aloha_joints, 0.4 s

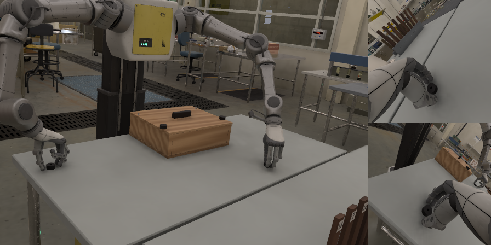R joints 51 83 -122 71 -8 59 22, 371 -575 17, 0 2 -100, -16 99 2, 41, tips 14 22 135, 26 79 135, 7 79 135, -11 43 71. L joints 73 35 -121 61 2 4 104, 750 133 18, 2 -2 -100, -77 64 -2, 41, tips 14 -22 134, 25 -80 136, 6 -79 135, -11 -44 71. Torso joints 796. Base. Camera 1405 -973 529, -69 66 -30, 67 74 10
[1.277, 0.618, -2.108, 1.069, 0.031, 0.072, 1.817, 0.40, 0.014, -0.022, 0.134, 0.025, -0.080, 0.136, 0.006, -0.079, 0.135, -0.011, -0.044, 0.071, 0.891, 1.451, -2.122, 1.231, -0.144, 1.028, 0.379, 0.39, 0.014, 0.022, 0.135, 0.026, 0.079, 0.135, 0.007, 0.079, 0.135, -0.011, 0.043, 0.071, 0.796, 0.000, 0.000, 0.000]

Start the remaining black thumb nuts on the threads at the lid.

[1.273, 0.619, -2.104, 1.070, 0.030, 0.068, 1.814, 0.35, 0.014, -0.026, 0.134, 0.025, -0.076, 0.136, 0.006, -0.076, 0.135, -0.011, -0.044, 0.070, 0.889, 1.451, -2.121, 1.231, -0.144, 1.025, 0.377, 0.33, 0.015, 0.028, 0.135, 0.026, 0.076, 0.135, 0.007, 0.076, 0.135, -0.011, 0.043, 0.070, 0.796, 0.000, 0.000, 0.000]
